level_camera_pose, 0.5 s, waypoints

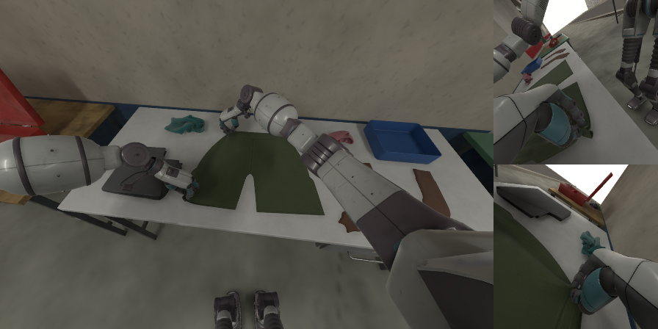R -94 653 697, 0 100 0, -98 0 19, 0, tips 23 55 149, 29 75 154, 6 70 153. L -253 641 310, 0 100 1, -100 0 5, 0, tips 22 -52 152, 38 -64 152, 6 -66 154. Base. Head -6 54. Camera 1484, 0 81 58, 100 0 0
R477663424500600500402500519000t500500500i500500500m500500500 L437660328500600501400500505000t500500500i500500500m500500500 B500500500 E500500

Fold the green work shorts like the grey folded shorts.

R479655424500600500402500518000t503522490i500476490m501490496 L440647327499600500400499505000t504468484i491516493m501513494 E501499
